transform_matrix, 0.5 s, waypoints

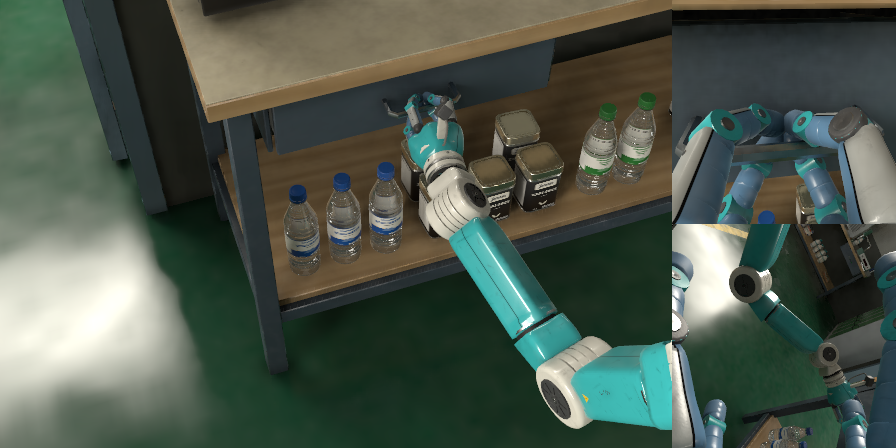R 408 -72 824, -42 88 -21, 87 46 18, 126, tips 0 -73 123, 72 0 123, 0 72 123, -72 0 123. L 736 340 696, 99 -14 5, -13 -70 70, 3, tips 0 9 121, 8 0 121, 0 -8 121, -8 0 121. Camera -278 764 1710, 62 -17 -76, -31 -95 -4
right matrix: -0.261 0.867 -0.424 0.408 0.106 0.462 0.880 -0.072 0.960 0.184 -0.212 0.824; gripper: 0.126; thumb: 0.000 -0.073 0.123; index: 0.072 0.000 0.123; middle: 0.000 0.072 0.123; ring: -0.072 0.000 0.123
left matrix: 0.057 -0.134 0.989 0.736 0.702 -0.699 -0.135 0.340 0.710 0.702 0.054 0.696; gripper: 0.003; thumb: 0.000 0.009 0.121; index: 0.008 0.000 0.121; middle: 0.000 -0.008 0.121; ring: -0.008 0.000 0.121

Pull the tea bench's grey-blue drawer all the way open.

right matrix: -0.261 0.867 -0.424 0.408 0.106 0.462 0.881 -0.072 0.960 0.185 -0.212 0.824
left matrix: 0.063 -0.138 0.988 0.736 0.701 -0.699 -0.142 0.339 0.711 0.702 0.053 0.695; gripper: 0.000; thumb: 0.000 0.004 0.120; index: 0.003 0.000 0.118; middle: 0.000 -0.003 0.119; ring: -0.003 0.000 0.118
